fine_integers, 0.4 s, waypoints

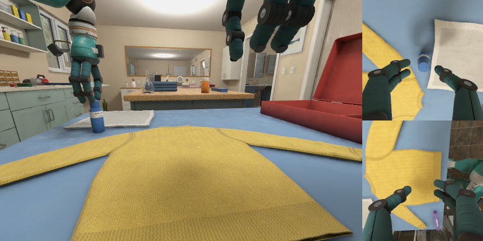R 356 -118 191, 0 0 -100, -100 0 0, 46, tips 0 -32 145, 12 31 147, -12 31 147. L 630 177 108, -1 1 -100, 100 0 -1, 49, tips 0 33 145, 12 -33 147, -12 -33 146. Base. Head -8 15. Camera 186 -13 146, 96 -14 -26, -14 -99 0
35635,-11770,19078,22214,-22164,-8,4566,0,-3185,14524,1151,3069,14666,-1152,3113,14678,63046,17743,10829,-22105,-22180,11,4896,0,3323,14537,1151,-3281,14657,-1151,-3285,14624,0,0,0,-1406,2606

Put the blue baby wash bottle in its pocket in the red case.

35639,-11771,19075,22214,-22162,-8,4657,0,-3249,14524,1151,3138,14662,-1152,3129,14674,63304,17578,5989,-22070,-22136,-91,4810,0,3253,14531,1151,-3215,14658,-1151,-3209,14624,-8,-8,0,-1406,2606
